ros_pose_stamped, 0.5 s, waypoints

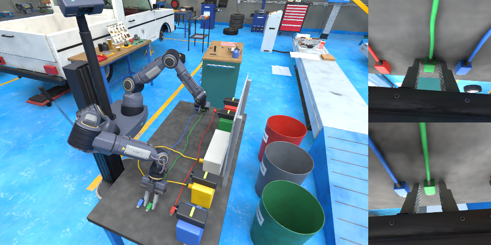R 503 -413 856, -1 -58 -82, 100 -1 0, 30. L 510 427 856, 1 57 -82, -100 1 0, 30. Base. Camera 807 -785 1665, -28 75 -60, 93 36 0
right_pose: {position: {x: 0.5032, y: -0.4127, z: 0.8562}, orientation: {x: 0.676, y: 0.672, z: -0.215, w: 0.212}}
right_gripper: {position: 0.0299}
left_pose: {position: {x: 0.5101, y: 0.4267, z: 0.8559}, orientation: {x: -0.671, y: 0.677, z: 0.212, w: 0.214}}
left_gripper: {position: 0.0299}
base: {forward: 0.0000, left: 0.0000, turn_left: 0.000}

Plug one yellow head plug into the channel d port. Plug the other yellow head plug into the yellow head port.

right_pose: {position: {x: 0.5034, y: -0.4124, z: 0.8566}, orientation: {x: 0.681, y: 0.668, z: -0.216, w: 0.211}}
right_gripper: {position: 0.0000}
left_pose: {position: {x: 0.5101, y: 0.4262, z: 0.8562}, orientation: {x: -0.668, y: 0.681, z: 0.210, w: 0.216}}
left_gripper: {position: 0.0000}
base: {forward: 0.0000, left: -0.0002, turn_left: 0.000}
